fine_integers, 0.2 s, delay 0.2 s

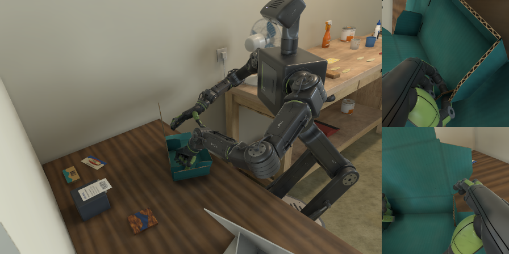R 449 -122 109, 18 75 -64, 98 -12 13, 96, tips 15 -36 107, 21 129 108, 4 129 109, -13 123 109, -32 117 92. L 510 105 35, 46 27 -84, -17 96 22, 0, tips 18 -37 106, 20 -52 108, 6 -45 63, -10 -43 56, -22 -42 51. Base. Camera 520 1039 778, -6 -87 -49, -99 12 -10
44919,-12167,10913,-18086,-16971,-9748,9600,1492,-3597,10705,2102,12945,10757,402,12944,10885,-1330,12297,10917,-3196,11732,9228,50962,10514,3538,-1454,26150,3506,0,1843,-3684,10554,1986,-5183,10794,649,-4518,6263,-1032,-4285,5627,-2208,-4207,5105,0,0,0

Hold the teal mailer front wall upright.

45301,-11492,9868,-18090,-16969,-9743,9600,1541,-3610,10555,2150,12974,10745,390,12969,10850,-1224,13111,10434,-3074,12445,8392,50837,10523,3267,-1402,26206,3633,0,2012,-5427,9262,2190,-3921,10124,648,-4524,6261,-1062,-4230,5580,-2172,-4209,5111,-8,1,3
